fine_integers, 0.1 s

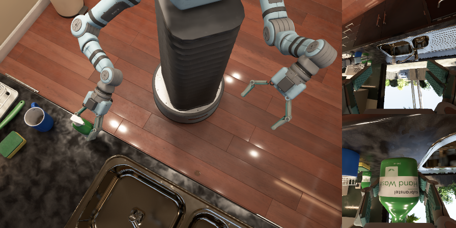R 413 -571 122, 52 -69 -50, 80 60 1, 75. L 577 -3 319, 31 -73 -61, 92 39 0, 120. Camera 778 -322 1141, -31 8 -95, 28 96 -1
41260,-57120,12151,9661,19080,-5431,7527,57679,-311,31918,12769,19250,-6235,12000

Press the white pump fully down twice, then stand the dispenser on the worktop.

38035,-61529,10418,11253,18436,-6517,6571,57665,-224,31929,12764,19254,-6225,12000
